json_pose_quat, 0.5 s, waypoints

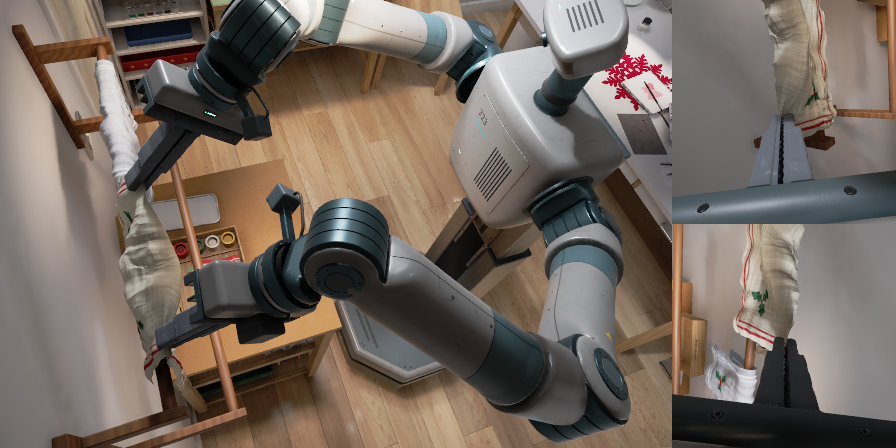R 795 39 871, 67 10 -74, 74 -1 67, 2. L 797 254 872, 67 -11 -73, -73 1 -68, 2. Base. Camera 739 434 1448, -26 -40 -88, -93 34 13
{"right": {"position": [0.795, 0.039, 0.871], "rotation": [0.220, 0.651, 0.668, 0.286], "gripper": 0.002}, "left": {"position": [0.797, 0.254, 0.872], "rotation": [0.221, -0.638, 0.676, -0.293], "gripper": 0.002}, "base": [0.000, 0.000, 0.000]}

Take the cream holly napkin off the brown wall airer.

{"right": {"position": [0.750, 0.033, 0.921], "rotation": [0.201, 0.659, 0.674, 0.269], "gripper": 0.000}, "left": {"position": [0.749, 0.240, 0.922], "rotation": [0.222, -0.638, 0.676, -0.293], "gripper": 0.000}}
